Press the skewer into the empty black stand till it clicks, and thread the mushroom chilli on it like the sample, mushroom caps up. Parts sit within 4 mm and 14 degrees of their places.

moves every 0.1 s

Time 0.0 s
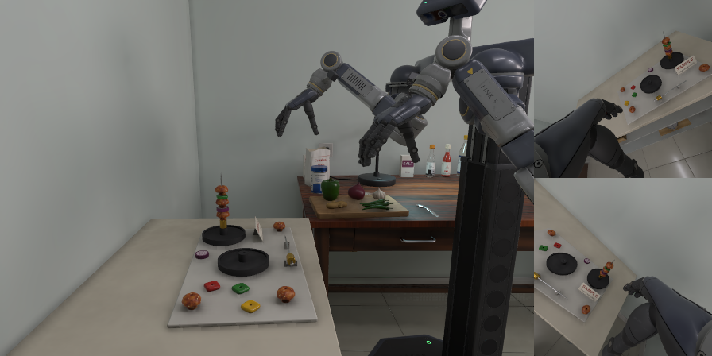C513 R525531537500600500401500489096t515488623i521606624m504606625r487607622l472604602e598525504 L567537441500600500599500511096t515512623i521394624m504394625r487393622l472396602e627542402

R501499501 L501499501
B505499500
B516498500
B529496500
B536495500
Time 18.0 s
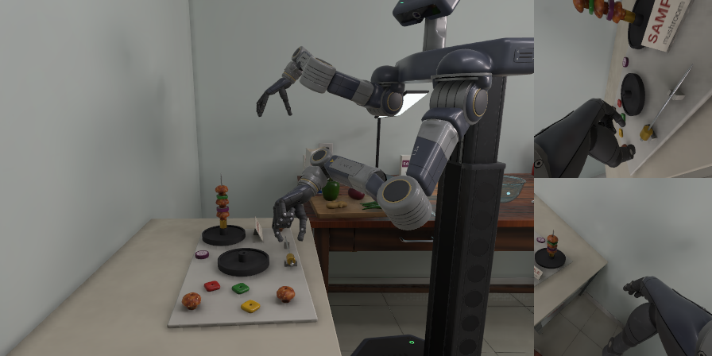C513 R508519606500600500401500489096t515488623i521606624m504606625r487607622l472604602e541487541 L515593469504576435600499505022t515479625i515428625m506457574r490460566l478461559e575560435

R502499500
hold
hold
L501513500501501501500
L501526501
L501527501501501501500e507506501
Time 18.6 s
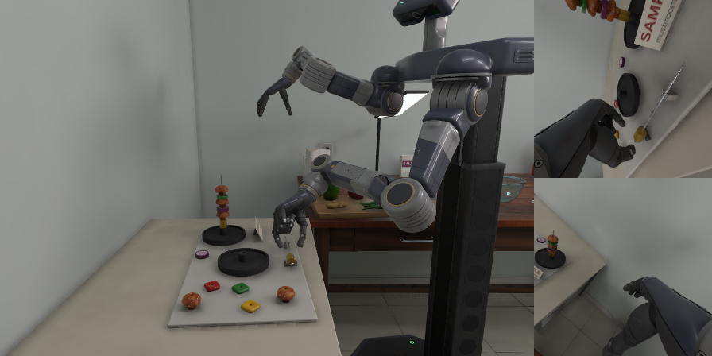C513 R508519606500600500401500489096t515488623i521606624m504606625r487607622l472604602e541487540 L515599469503577436600500504022t515479625i515428625m506457574r490460566l478461559e577562435

L501522501e504504500
L501514500
L501507500
hold
L501500500
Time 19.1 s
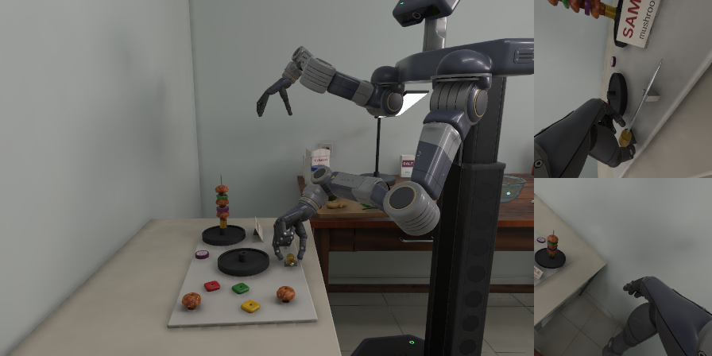C513 R508519606500600500401500489096t515488623i521606624m504606625r487607622l472604602e541487541 L514606470502577436600500503022t515479625i515428625m506457574r490460566l478461559e579564435

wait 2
Lt500495500i500505500
L501500500
Lt500495500
Lt500495500i500505500
Lt500495500i500505500
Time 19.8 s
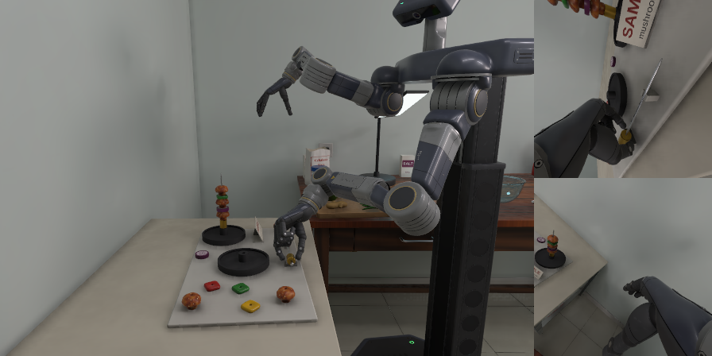C513 R508519606500600500401500489096t515488623i521606624m504606625r487607622l472604602e541487541 L514606470502577436600500503014t516473625i516433626m506457574r490460566l478461559e579564435

Lt500495500i500505500
Lt499495500i500505500
Lt499498499i500502499
Lt500494498i501507498m500500499
Lt501489496i502511496m500500497r500500497l501500497
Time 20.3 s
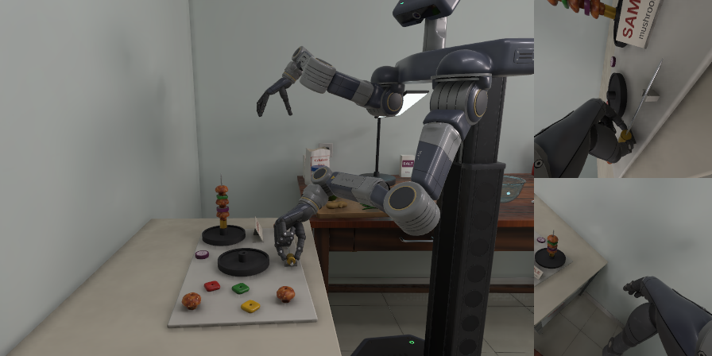C513 R508519606500600500401500489096t515488623i521606624m504606625r487607622l472604602e541487541 L514606470502577436600500503009t516470624i516437625m506456574r490460566l478461559e579564435

Lt501487496i502513496
Lt500493498i501508498m500500497
L502496500t500495499i501506498m500500497r500500497l500500498
L502490500m500500497l500500498
L500487499503499501500i500507498m500500497r500500497l500500498
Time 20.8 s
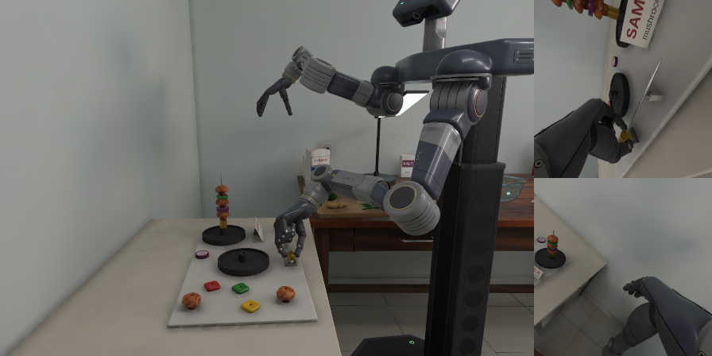C513 R508519606500600500401500489096t515488623i521606624m504606625r487607622l472604602e541487541 L515604469502577437600501503008t516470624i516437625m507456569r491460561l479460555e579564435

L498488499508497503500i500506499m500500497r499499498l500499498
L495489498512495505500t500493498m500500497
L492489497514495506500t500492498i501508498m500500497r499499498l500499498
L490489497516494507500t500490497i501510497m500500497r500499498
L489490497516494507500t501489497i502511496m500499498r500499498l500499498e510502495
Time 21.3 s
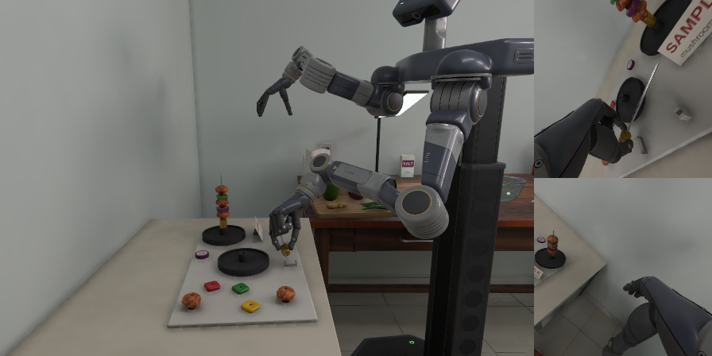C513 R508519606500600500401500489096t515488623i521606624m504606625r487607622l472604602e541487541 L510598469499591458599508514008t516470624i515438625m507456564r490459558l478459552e584565432

L489491496516494507500t501488496i502512496m500499498r500499498e510502495
L488492496516494507500t501486496i502513496e511504497
L489492497516494507500r500499499e511505499
L489492497516494507500
L489493496516494507500r500499499
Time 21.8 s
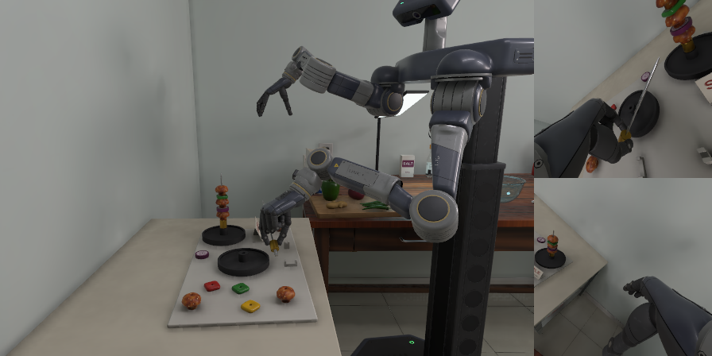C513 R508519606500600500401500489096t515488623i521606624m504606625r487607622l472604602e541487541 L503595468490599487595513529008t516469624i515438625m507455563r490458556l478458551e590567431

L490493496516494507500
L491493497516494507500
L491494497516494507500
L490494496516494507500e510505503
L490494497516494507500e509504503
